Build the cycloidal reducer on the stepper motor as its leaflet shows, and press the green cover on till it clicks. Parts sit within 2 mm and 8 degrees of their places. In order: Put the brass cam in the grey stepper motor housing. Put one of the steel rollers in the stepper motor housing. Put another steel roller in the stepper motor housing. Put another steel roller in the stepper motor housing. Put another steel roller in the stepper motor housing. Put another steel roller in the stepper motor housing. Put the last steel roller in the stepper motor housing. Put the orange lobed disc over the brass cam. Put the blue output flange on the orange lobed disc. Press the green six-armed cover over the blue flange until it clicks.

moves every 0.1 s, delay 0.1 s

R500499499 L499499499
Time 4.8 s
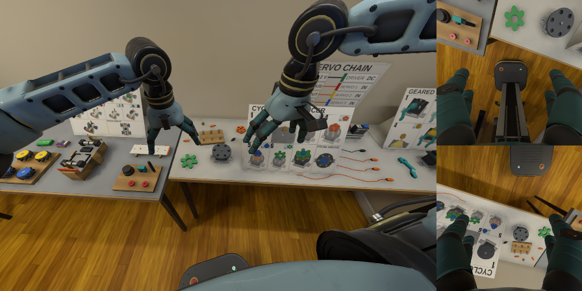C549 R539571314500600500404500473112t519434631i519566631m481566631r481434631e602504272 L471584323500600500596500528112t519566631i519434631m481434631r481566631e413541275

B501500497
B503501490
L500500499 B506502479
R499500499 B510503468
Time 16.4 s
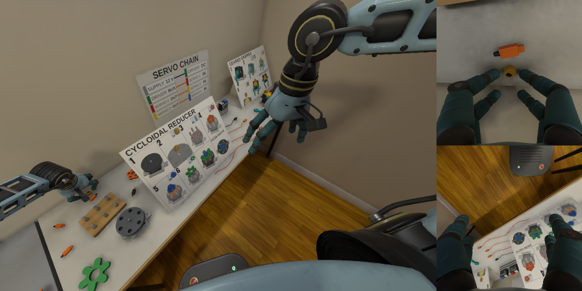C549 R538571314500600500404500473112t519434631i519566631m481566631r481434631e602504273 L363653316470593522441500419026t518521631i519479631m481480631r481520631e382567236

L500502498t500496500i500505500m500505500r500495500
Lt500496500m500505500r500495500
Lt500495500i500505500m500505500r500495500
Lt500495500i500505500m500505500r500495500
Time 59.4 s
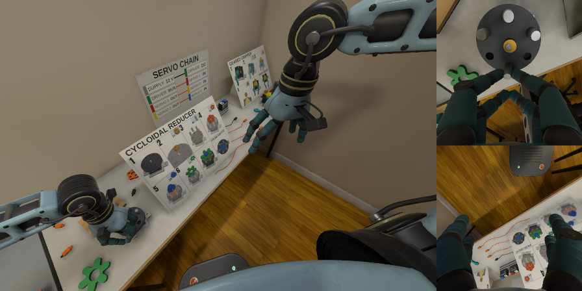C549 R538571314500600500404500473112t519434631i519566631m481566631r481434631e602504273 L433635272506599484594500534008t519510631i519485631m481494631r481507631e379561227

L501504500
hold
hold
hold
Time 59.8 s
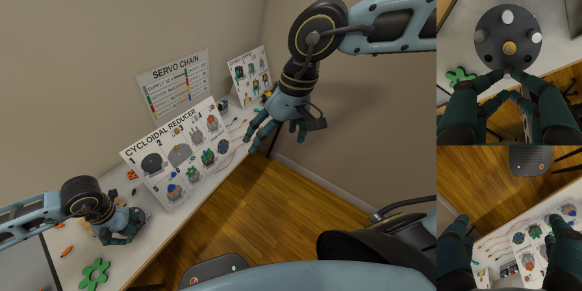C549 R538571314500600500404500473112t519434631i519566631m481566631r481434631e602504273 L433637272506599484594500534008t519510631i519485631m481494631r481507631e379561227

Lt500497499i500504499m500503499r500497499
L501499499t500499500i500501500m500501500r500499500
L501498499t500501500i500499500m500499500r500501500
L500497499t500503500i500497500m500497500r500503500
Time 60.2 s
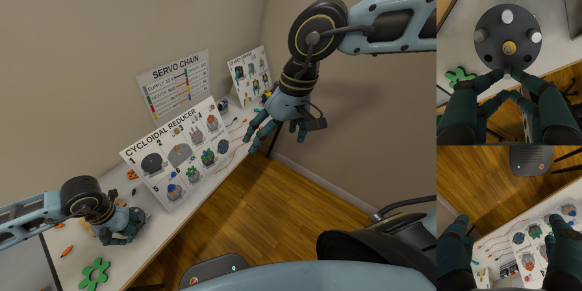C549 R538571314500600500404500473112t519434631i519566631m481566631r481434631e602504273 L433637272506599484594500534009t519510631i519485631m481493631r481507631e379561227

L500489499t500505500i500495500m500495500r500505500
L498481501t500509500i500491500m500489500r500511500
L490480508t500507500i500496500m500490500
L480484518i500501500
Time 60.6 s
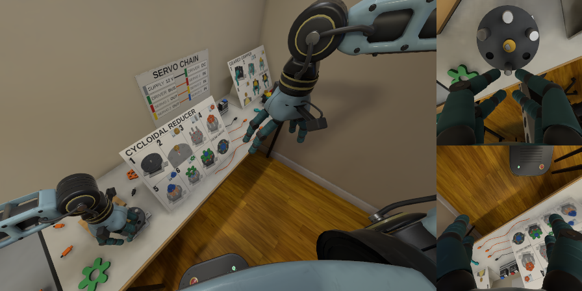C549 R538571314500600500404500473112t519434631i519566631m481566631r481434631e602504273 L432633272506599484594500534023t519517631i519478631m481486631r481515631e379560227

L467491529
L458496538i500502500
L452501542m500499500
L451506543
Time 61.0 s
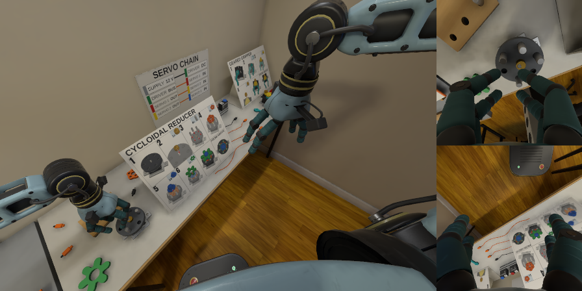C549 R538571315500600500404500473112t519434631i519566631m481566631r481434631e602504273 L422630281506598484594500534023t519520631i519480631m481481631r481519631e379559227

L456516539
L461525533
L471531524e506507520
L480531516
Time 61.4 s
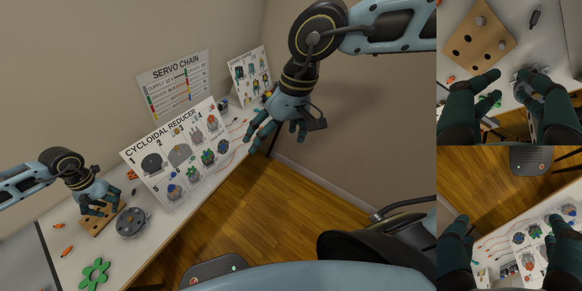C549 R539571314500600500404500473112t519434631i519566631m481566631r481434631e602504273 L410634292507598483594500534023t519520631i519480631m481481631r481519631e380560232

L489523508
hold
hold
hold
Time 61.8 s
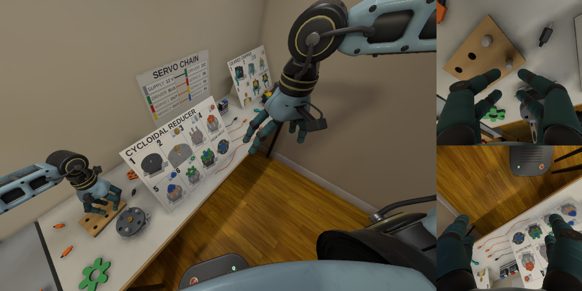C549 R539571314500600500404500473112t519434631i519566631m481566631r481434631e602504272 L405642296506598484594500534023t519520631i519480631m481481631r481519631e381562236

hold
hold
L501506499
L501512499
L501516499
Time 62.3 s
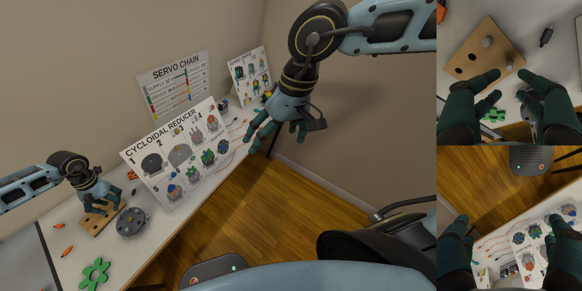C549 R539571314500600500404500473112t519434631i519566631m481566631r481434631e602504273 L405643296506599484594500534023t519520631i519480631m481481631r481519631e381562236

L500515499
L500511499
hold
hold
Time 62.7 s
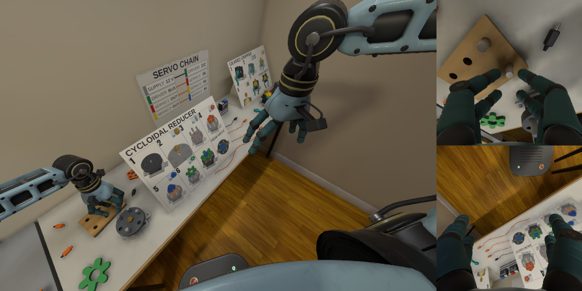C549 R539571314500600500404500473112t519434631i519566631m481566631r481434631e602504273 L405648296506599484594500534023t519520631i519480631m481481631r481519631e382564237

hold
hold
L501499499t500494500i500505500m500505500r500495500
hold
Lt500494500i500505500m500505500
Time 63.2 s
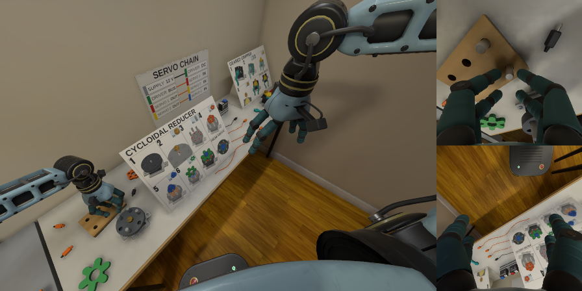C549 R539571314500600500404500473112t519434631i519566631m481566631r481434631e602504273 L405648296506599484594500534018t519517631i519482631m481483631r481517631e382564237

Lt500494500i500505500m500505500r500495500
Lt500494500i500505500m500505500
Lt500496500i500503500m500505500r500495500
Lt500500499i500500499m500505500r500495500
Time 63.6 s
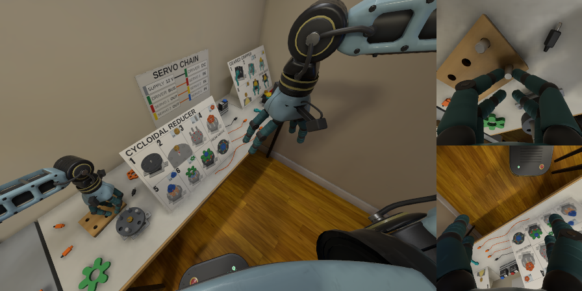C549 R539571314500600500404500473112t519434631i519566631m481566631r481434631e602504273 L405648296506599484594500534009t519511632i519486632m481488631r481512631e382564237

Lm500505500r500495500
Li500501499m500505500r500495500
Lt500497499i500503499m500501499r500499499
L500498499t500495499i500506498m500503498r500497498
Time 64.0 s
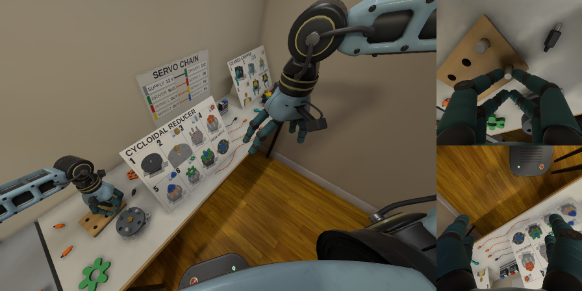C549 R539571314500600500404500473112t519434631i519566631m481566631r481434631e602504273 L405648296506599484594500534010t519512631i519485631m481493631r481507631e382564237

L501489499
L502479497499501500500i500506498
L506468490
L512461480
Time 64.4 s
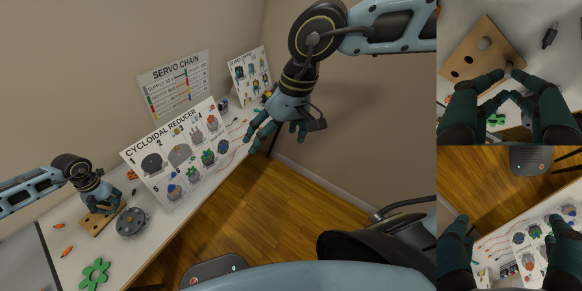C549 R539571314500600500404500473112t519434631i519566631m481566631r481434631e602504272 L405645296506599484594500534008t519510631i519486631m481493630r481507630e382564236

L519458469
L525458460
L529464455
L532472455
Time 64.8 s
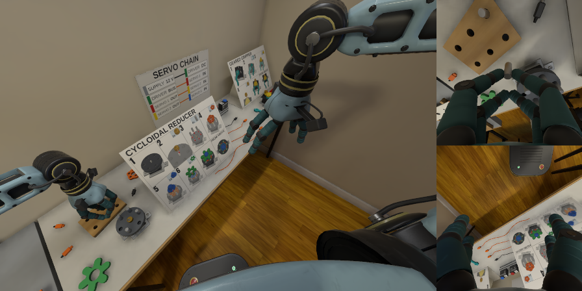C549 R539571314500600500404500473112t519434631i519566631m481566631r481434631e602504273 L411632287505599484594500533008t519510631i519486631m481493630r481507630e379560229

L534485460
L533497467
L526510477
L518518486
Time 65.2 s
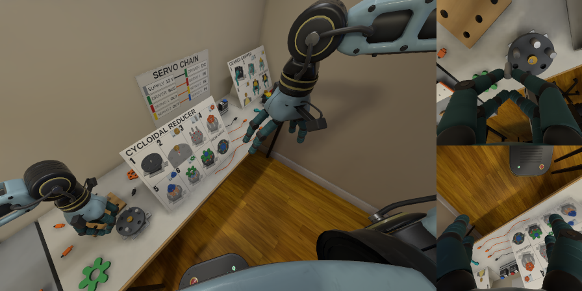C549 R538571314500600500404500473112t519434631i519566631m481566631r481434631e602504273 L419628277505599484594501533008t519510631i519486631m481493630r481507630e378558221

L509516493
L505510496
L502504498
hold
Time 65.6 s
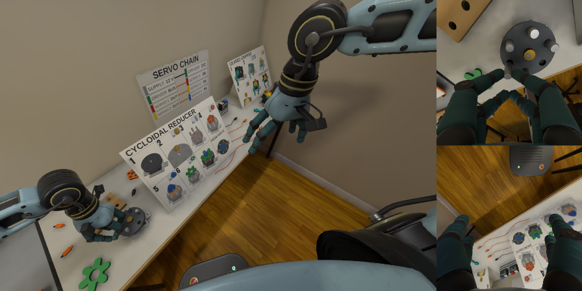C549 R538571314500600500404500473112t519434631i519566631m481566631r481434631e602504273 L424632273506598483594500533008t519510631i519486631m481493630r481507630e378559222

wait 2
L501501500
L502504500501500500500
L502505500
L501506500
